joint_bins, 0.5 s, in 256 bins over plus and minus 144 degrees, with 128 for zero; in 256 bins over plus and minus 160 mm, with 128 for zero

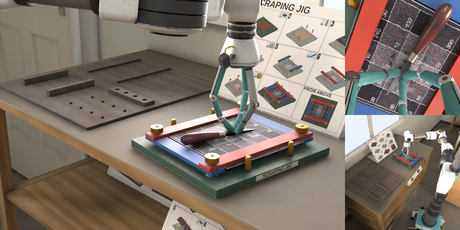R joints 76 79 -82 104 86 -84 -39, 484 -520 52, -2 1 -100, 45 89 0, 4, tips 0 -11 198, 2 5 198, -7 5 198. Torso joints 374. Base. Camera -529 -984 508, 79 49 -36, 52 -85 0

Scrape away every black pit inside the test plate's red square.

129 122 127 131 126 125 105 0 128 128 128 128 128 128 128 128 128 128 128 128 128
